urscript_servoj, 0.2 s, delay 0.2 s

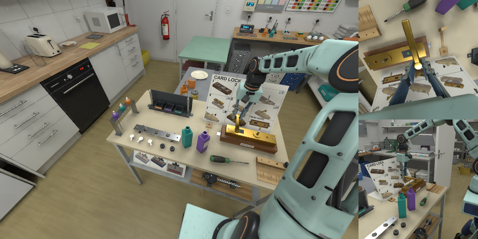R joints 23 40 36 87 -25 61 18, 582 10 161, 0 1 -100, 0 100 1, 22. Torso joints 405. Base. Camera -4 159 681, 65 21 -73, 30 -95 0
servoj([0.4061, 0.6943, 0.6270, 1.5121, -0.4301, 1.0713, 0.3126])
rq_move(214)
set_torso([0.405])
set_base([0.000, 0.000, 0.0000])

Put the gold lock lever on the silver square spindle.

servoj([0.5978, 0.6666, 0.6198, 1.5587, -0.4252, 1.0554, 0.1386])
rq_move(255)
